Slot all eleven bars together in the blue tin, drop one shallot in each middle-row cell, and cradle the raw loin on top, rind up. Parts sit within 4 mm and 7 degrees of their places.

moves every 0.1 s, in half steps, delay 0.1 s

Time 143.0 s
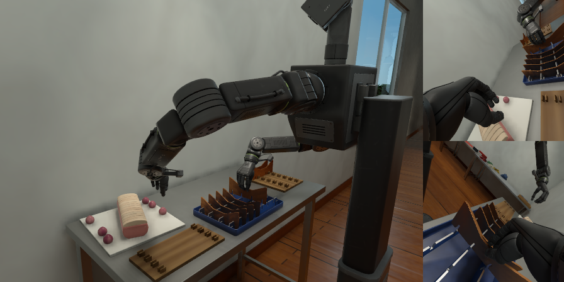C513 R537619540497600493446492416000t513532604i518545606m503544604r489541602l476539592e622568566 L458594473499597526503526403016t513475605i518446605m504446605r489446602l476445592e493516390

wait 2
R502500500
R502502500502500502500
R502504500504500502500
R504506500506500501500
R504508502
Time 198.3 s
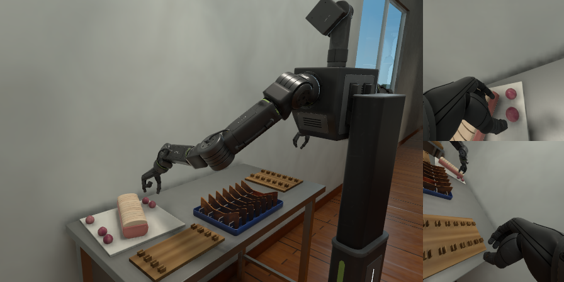C513 R622595638474597503404474514015t513526605i518554605m504553605r489554602l476555591e703525589 L435620533500600500597500476030t512490605i513431605m505463562r492466555l482467550e502559467

hold
L500500498
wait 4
L502518502
L504538502
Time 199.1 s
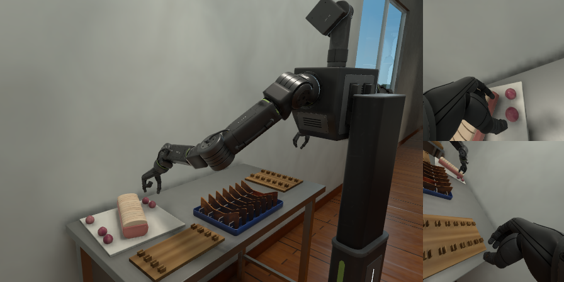C513 R622595638474597503404474514015t513526605i518554605m504553605r489554602l476555591e703525589 L435621533500600500597500477030t512490605i513431605m505463562r492466555l482467550e502559468

L504554502
L502556500
L500554500
L500550498
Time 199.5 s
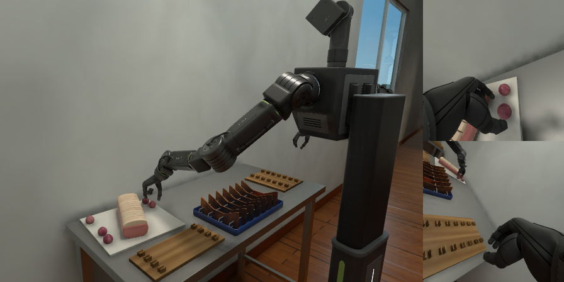C513 R622595638474597503404474514015t513526605i518554605m504553605r489554602l476555591e703525589 L435630533501600500597499476030t512490605i513431605m505463562r492466555l482467550e504562472

L500534498
hold
hold
Lt500496500i500503500
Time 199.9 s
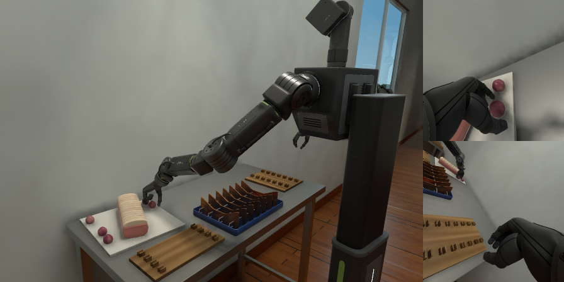C513 R622595638474597503404474514015t513526605i518554605m504553605r489554602l476555591e703525589 L435635533500600500597500476030t512490605i513431605m505463562r492466555l482467550e505563475

Lt500494500i500505500
L502498498i500505500
Lt500495500i500505500
Lt500496500i500504500
Lt500496500i500504500
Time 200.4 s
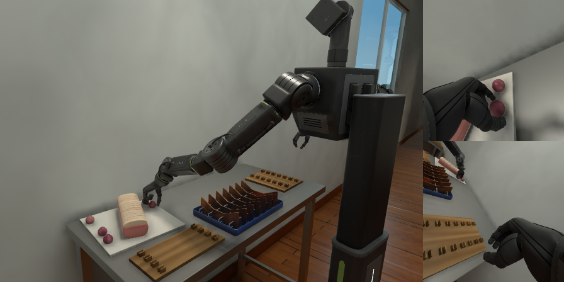C513 R622595638474597503404474514015t513526605i518554605m504553605r489554602l476555591e703525589 L435634533500600500597500476021t512484605i513437605m505463562r492466555l482467550e505563475

Lt500496500i500504500
Lt500495500i500504500
Lt500498500i500501500
Lt501494498i501506499m500500499r500500499l500500499
L500496498t501493498i501507499m500500497r500500497l501500498
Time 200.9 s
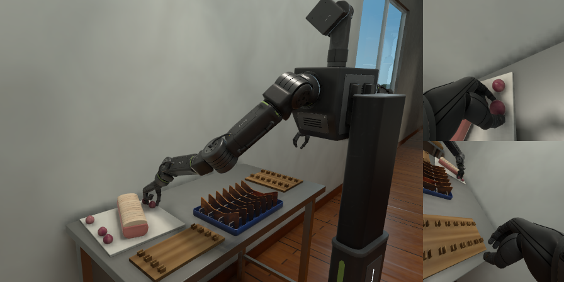C513 R622595638474597503404474514015t513526605i518554605m504553605r489554602l476555591e703525589 L435634533500600500597500476017t512480605i513439605m505464562r492466555l482467550e505563475

L500484498t501491498i501509498
L500466498m500500497l501499498
L502446498m500500497r500500498l501500498
L502432498r500500498
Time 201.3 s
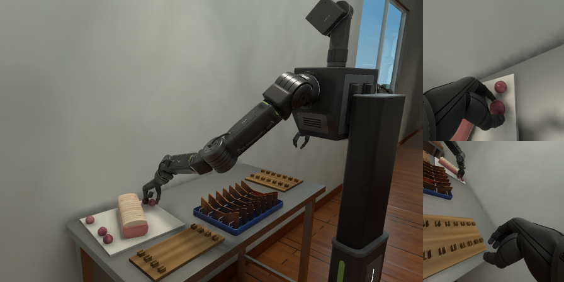C513 R622595638474597503404474514015t513526605i518554605m504553605r489554602l476555591e703525589 L435630533500600499597500477016t513480604i513440605m505463558r492466552l483467547e504562472

L502432498m500500497r500500498l500500498
L500444498e484478479
L500464498m500500498r500499498
hold
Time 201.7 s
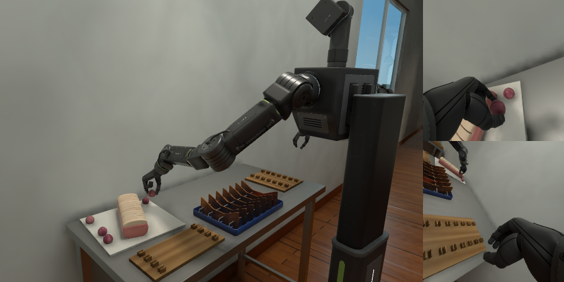C513 R622595638474597503404474514015t513526605i518554605m504553605r489554602l476555591e703525589 L435620533500600500597500477016t513480604i513440605m505463555r492466550l482467545e502559468

Lm500499499l500499499
hold
hold
L516482499500502500500r500499499l500499499
L534466501500504500500
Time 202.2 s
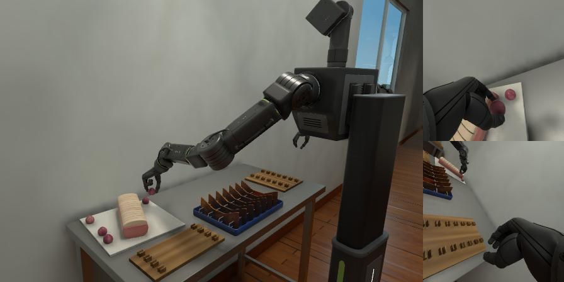C513 R622595638474597503404474514015t513526605i518554605m504553605r489554602l476555591e703525589 L435619533500600499597500476016t513480604i513440605m505462554r492465549l482466544e501558467

L567458506500510500500
L595464510500514500500
L619476512502520500500
L632484513502526500500
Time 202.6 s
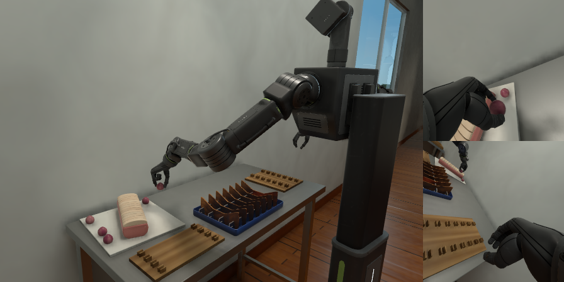C513 R622595638474597503404474514015t513526605i518554605m504553605r489554602l476555591e703525589 L449613535500600500595500469016t513480604i513440605m505462554r492465548l482465544e503557459

L636492512500532500500
L636496512500536498500
L636500514500542498500e511492467
L636500514500544498500e508492471
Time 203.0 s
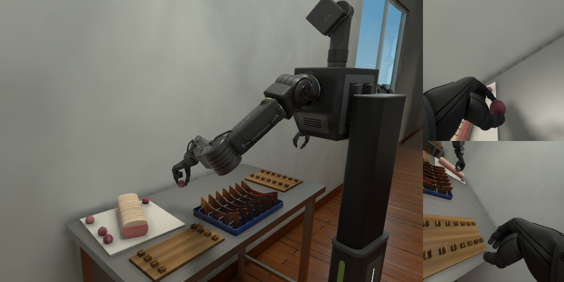C513 R622595638474597503404474514015t513526605i518554605m504553605r489554602l476555591e703526589 L472612538499600500587501451016t513480604i513440605m505462554r492465548l482465544e506557451

L638500514500548498500
L638500512500548498500
L636500512500548498500
L636500512500546498500
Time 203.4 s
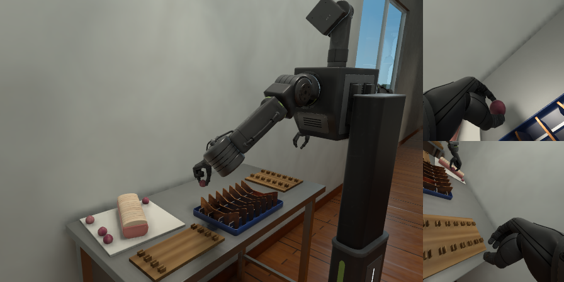C513 R622595638474597503404474514015t513526605i518554605m504553605r489554602l476555591e703526589 L495612540499600500571500429016t513480604i513440605m505462554r492465548l482465544e507557448

L636500512500544498500
L636500514500542498500
L636504514502538498500
L634510514502534498500
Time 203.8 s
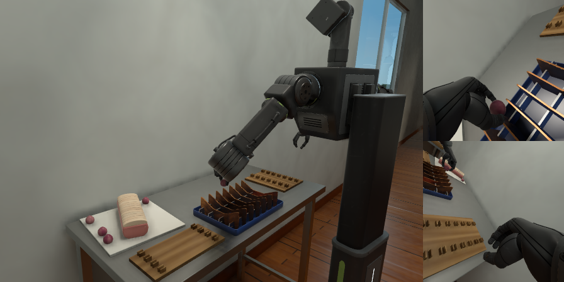C513 R622595638474597503404474514015t513526605i518554605m504553605r489554602l476555591e703526589 L518612543499600500551500414016t513480604i513440605m505462554r492465548l482465544e511562449

L627522511500526498500
L615534510500520500500
L585544507500514500500e542538518
L552546503500510500500
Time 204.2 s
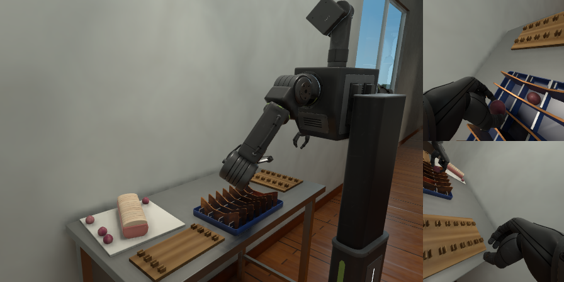C513 R622595638474597503404474514015t513526605i518554605m504553605r489554602l476555591e703526589 L538617545499600500539500408016t513480604i513440605m505462554r492465548l482465544e520570453

L524534500
hold
L502504498
hold
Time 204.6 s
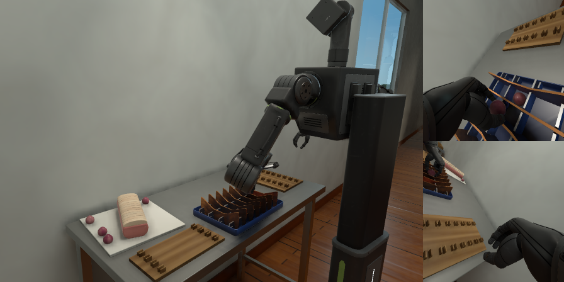C513 R622595638474597503404474514015t513526605i518554605m504553605r489554602l476555591e703526589 L541622545500600499537500407016t513480604i513440605m505462554r492465548l482465544e522572453

hold
hold
hold
L498498496
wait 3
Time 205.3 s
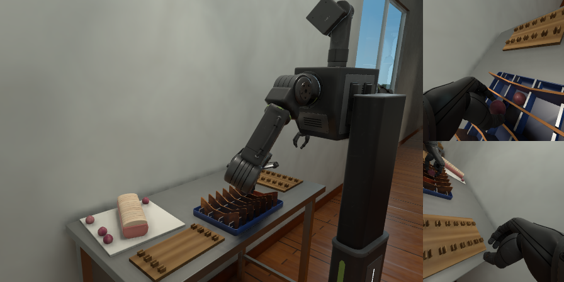C513 R622595638474597503404474514015t513526605i518554605m504553605r489554602l476555591e703526589 L541621545500600499537500407016t513480604i513440605m505462554r492465548l482465544e522572453

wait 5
L500516498
L500532498
L500544498
L500542498
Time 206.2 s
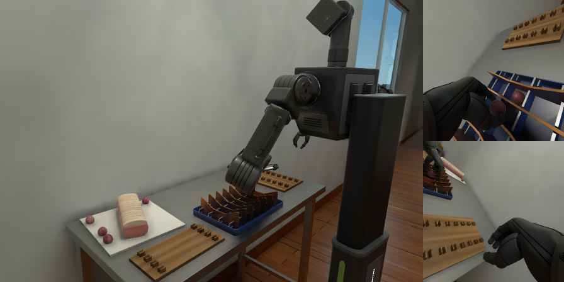C513 R622595638474597503404474514015t513526605i518554605m504553605r489554602l476555591e703526589 L541626545500600499537500407016t513480604i513440605m505462554r492465548l482465544e523572453

L500530498
L500514498502500500500t500494499i500506499
Lt500498500i500502500
Lt500501500i500499500
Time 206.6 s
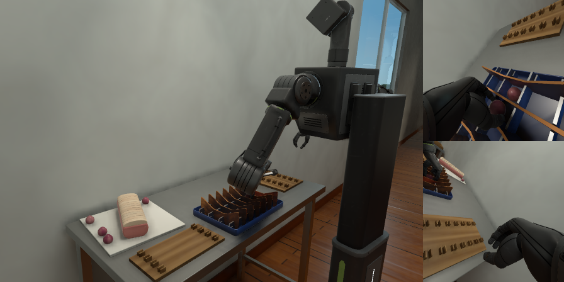C513 R622595638474597503404474514015t513526605i518554605m504553605r489554602l476555591e703526589 L541630545500600500537500407017t512480605i513440605m505462554r492465548l482465544e524573453

Lt500501500i500499500
Lt500502500i500498500
Lt500502500i500498500
Lt500503500i500497500
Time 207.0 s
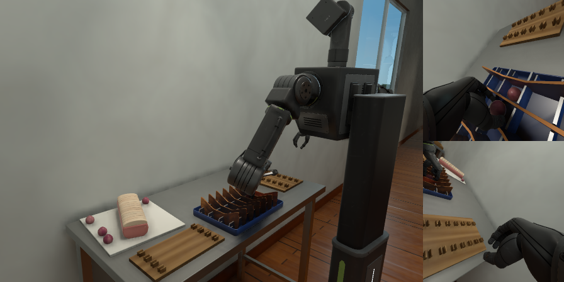C513 R622595638474597503404474514015t513526605i518554605m504553605r489554602l476555591e703526589 L541630545500600500537500407020t512482605i513438605m505462554r492465548l482465544e524573453

Lt500503500i500499500m500501504r500501502l500500501
Li500499500m500501506r500502503l501502503
Lm500501506r500501505l500501503
Lm500500504
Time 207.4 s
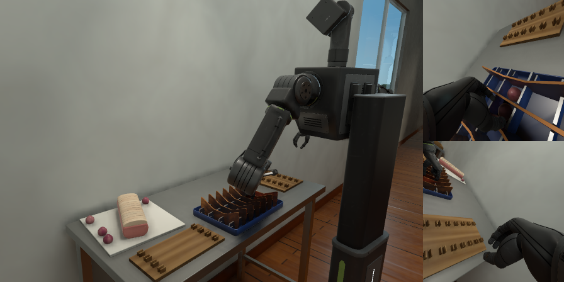C513 R622595638474597503404474514015t513526605i518554605m504553605r489554602l476555591e703526589 L541630546500600500537500407022t512485605i513436605m505464560r492466551l482467546e524573453

Lr500500503l500500501
Lm500500502l500500501
Lm500500501r500500502l500500501
Ll500500501
Ll501501503
L500496496t500503500i500498500
L500482496t500508500i500492500l500500501
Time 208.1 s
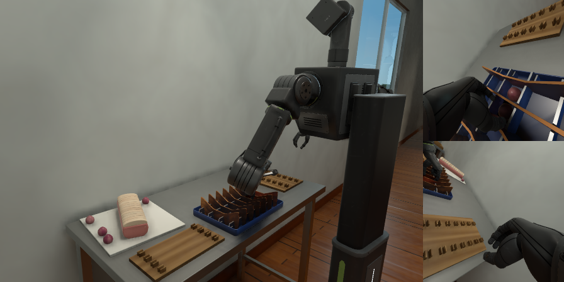C513 R622595638474597503404474514015t513526605i518554605m504553605r489554602l476555591e703526589 L541630546500600500537500407023t512485605i513436605m505464562r492466555l482467549e524573453

L498462498t500512500i500489500
L492438501
L480422504i500495500
L462420507l500500501
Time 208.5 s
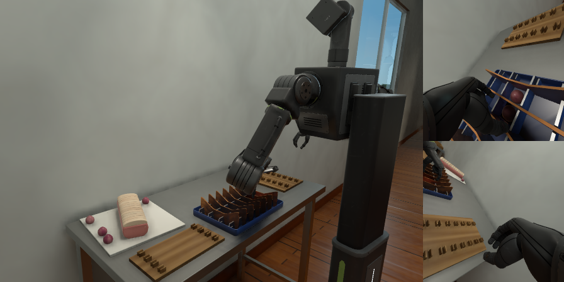C513 R622595638474597503404474514015t513526605i518554605m504553605r489554602l476555591e703526589 L541622546500600500537500407039t512496605i513426605m505464562r492466555l482467549e521571453

L451430512e451470514
L449444512e455472514
L459460510
L474476504
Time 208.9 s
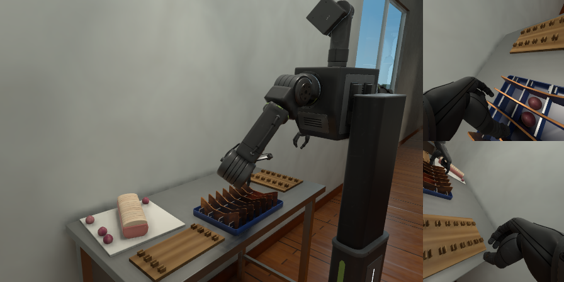C513 R622595638474597503404474514015t513526605i518554605m504553605r489554602l476555591e703526589 L533611548500600500537500407041t512498605i512425605m505464562r492466555l482467550e514567455

hold
hold
hold
hold
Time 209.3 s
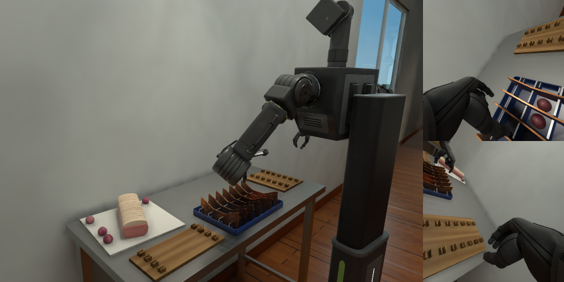C513 R622595638474597503404474514015t513526605i518554605m504553605r489554602l476555591e703526589 L531609548500600500537500407041t512498605i512425605m505464562r492466555l482467550e513566455

hold
B500504498
B499514491
B498529482
B497543474
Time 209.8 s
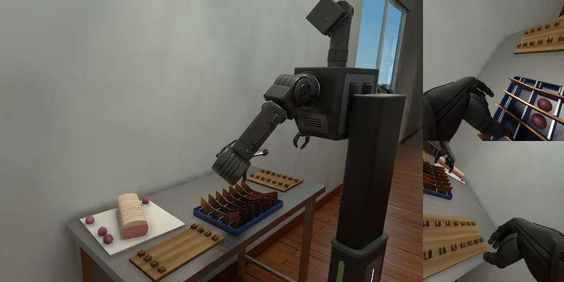C513 R623595637474596503405474516015t513526605i518554605m504553605r489554602l476555591e701525584 L530609548499600500535500406041t512498605i512425605m505464562r492466555l482467550e508566454

B497554468
B497558465
B498558465
B498551469
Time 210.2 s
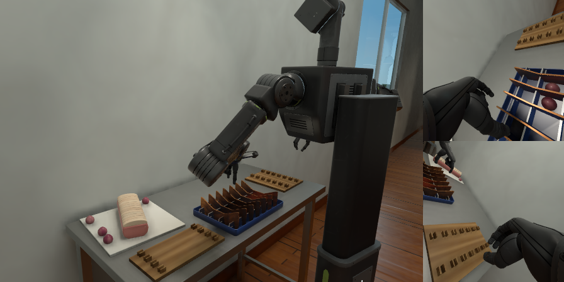C513 R617594619475597506406474524015t513526605i518554605m504553605r489554602l476555591e691525560 L516609540500600500526500404041t512498605i512425605m505464562r492466555l482467550e486566450

B498541475
B498527483
hold
hold
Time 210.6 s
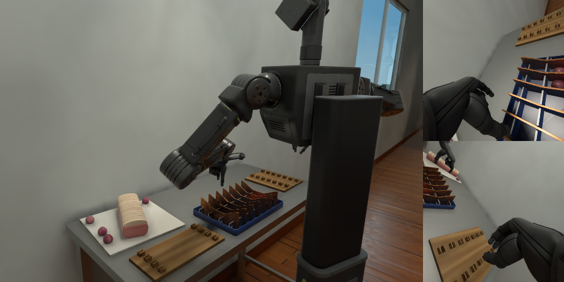C513 R613595610476597508408474530015t513526605i518554605m504553605r489554602l476555591e685526548 L507609537500600500520500402041t512498605i512425605m505464562r492466555l482467550e474566449

hold
L504498502
hold
hold
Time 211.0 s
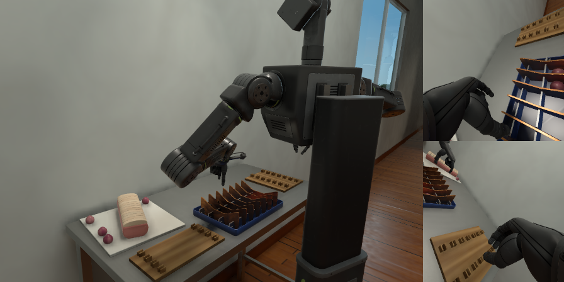C513 R615595611475597507408474530015t513526605i518554605m504553605r489554602l476555591e685526548 L509609538499600500520500402041t512498605i512425605m505464562r492466555l482467550e475566449

hold
hold
hold
L478502500t500498500i500502500
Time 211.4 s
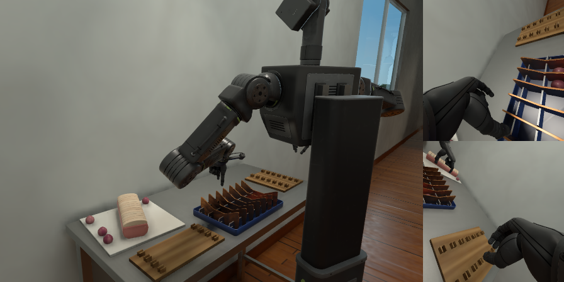C513 R614595610475597508408474530015t513526605i518554605m504553605r489554602l476555591e685526548 L508609538500600500520500402041t512498605i512425605m505464562r492466555l482467550e475566449

L448504501t500496500i500504500
L408508502500498500500i500505500
L382512502t500496500i500505500
L366514504500496500500t500497500
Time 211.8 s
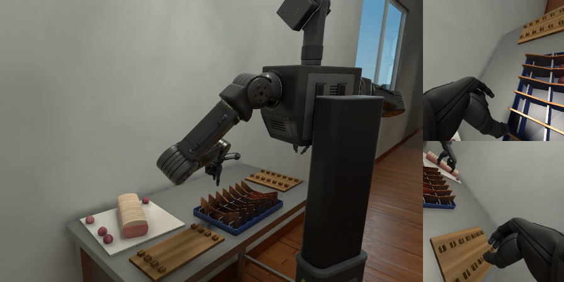C513 R614595610475597508408474530015t513526605i518554605m504553605r489554602l476555591e685526548 L498610539500600500521500402036t512494605i513429605m505464562r492466555l482467550e469560447

L362514504500496500500t500497500
L360512506502494500500t500501500
L360512506502494500500t501496500i501506500m500500499r500500499l501500499
L360514506500494500500t500499500i500501500m500500501r499500500l501500500
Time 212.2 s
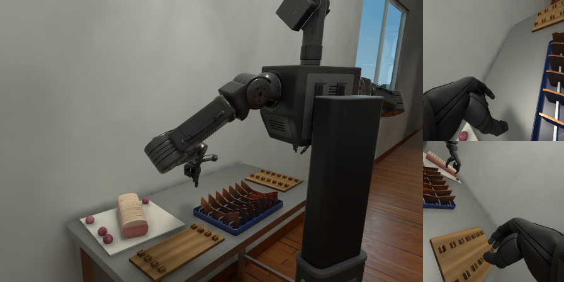C513 R614595610475597508408474530015t513526605i518554605m504553605r489554602l476555591e685526548 L475613540500600500523500403032t512492605i513431605m505464562r492466555l482467550e463551445

L360514506500494502500t500497500i500503500m500499500
L360514506500494502500t500499500i500497500m500500501r500500501
L360514504500494502500
L364516504
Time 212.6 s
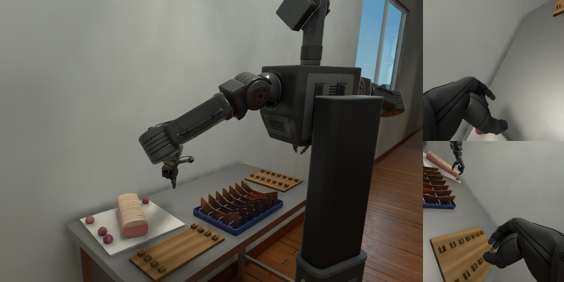C513 R614595610475597508408474530015t513526605i518554605m504553605r489554602l476555591e685526548 L451616541500600499526499403029t513490605i513433605m505463562r492466556l482467550e459547449

L372516505502496502500
L398518503
L426518502
L460514499
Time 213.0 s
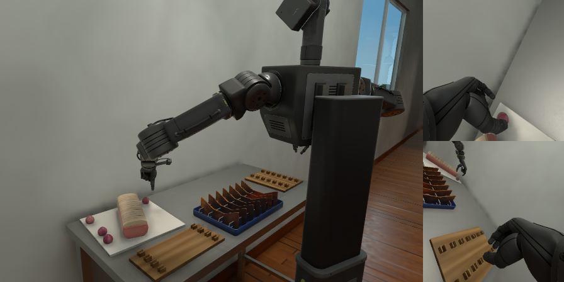C513 R614595610475597508408474530015t513526605i518554605m504553605r489554602l476555591e685525548 L430619542500600500528500404030t513490605i513432605m505464563r492466556l482467550e459547455

hold
hold
hold
hold
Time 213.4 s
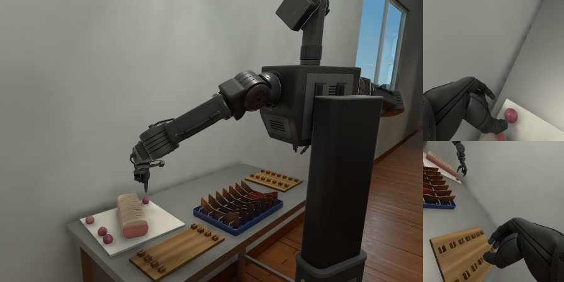C513 R614595610475597508408474530015t513526605i518554605m504553605r489554602l476555591e685525548 L426620542500600500528500404030t513490605i513432605m505464563r492466556l482467550e459548456

hold
hold
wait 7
L500518498500498498500
L500538496
